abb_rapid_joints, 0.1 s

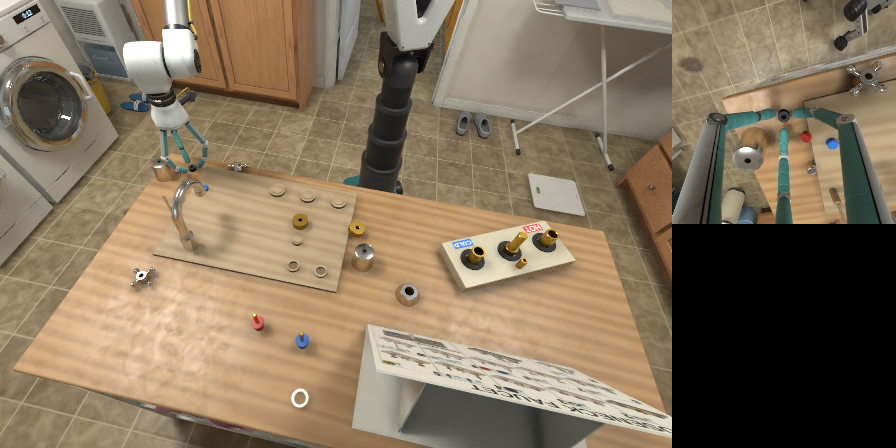R joints 79 128 -113 118 80 -59 -25, 98 -675 22, 0 0 -100, 96 27 0, 30, tips 0 -21 199, 18 11 199, -19 10 199. Torso joints 427. Base. Camera 864 -537 698, -54 23 -81, 32 95 5
MoveAbsJ [79.4,127.5,-112.8,117.5,80.4,-58.5,-24.5], vmax, fine, tool0;
g_MoveTo 29.6;
Set_thumb [0.0,-21.2,199.3];
Set_index [18.3,10.7,199.5];
Set_middle [-18.6,10.1,199.1];
Set_torso [427.2];
Set_base [0.0,0.0,0.0];

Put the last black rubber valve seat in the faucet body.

MoveAbsJ [79.4,127.0,-114.2,117.1,79.6,-57.2,-24.0], vmax, fine, tool0;
g_MoveTo 29.5;
Set_index [18.8,10.4,199.4];
Set_middle [-18.7,10.3,199.0];
Set_base [0.1,0.0,0.0];
